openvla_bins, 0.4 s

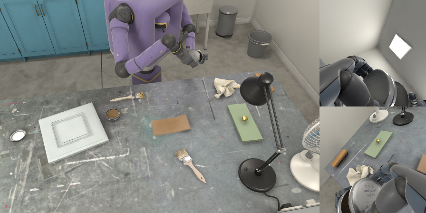R 177 -271 1423, 43 -16 89, 45 89 -5, 73, tips 16 -5 106, 26 83 106, 7 83 106. L 214 -284 1505, -39 19 -90, -92 -5 39, 69, tips 16 0 106, 26 -84 107, 7 -84 107. Camera 2010, -1 -69 -73

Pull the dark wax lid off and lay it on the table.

133 161 134 95 115 142 181 128 128 128 128 128 128 128 128 128 128 128 128 128 128 128 168 128 128 128 128 128 128 128 128 128
